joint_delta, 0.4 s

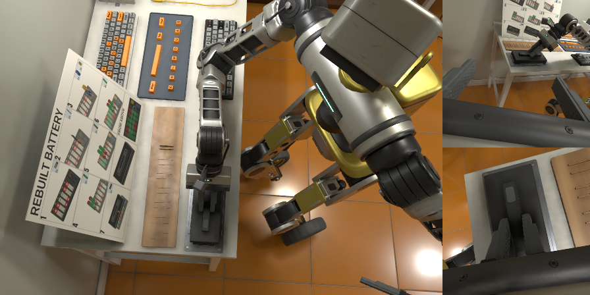R joints 37 19 -58 110 -139 75 4, 401 53 47, 26 52 -82, 89 -45 0, 19. L joints -41 31 76 117 129 -93 121, 224 407 239, 63 -72 -29, -74 -67 4, 110. Torso joints 385. Base. Camera 499 264 1059, -18 -32 -93, -92 40 4

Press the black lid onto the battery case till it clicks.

R490500492483492482491492 L501503498499499502501500 T499 B500500500
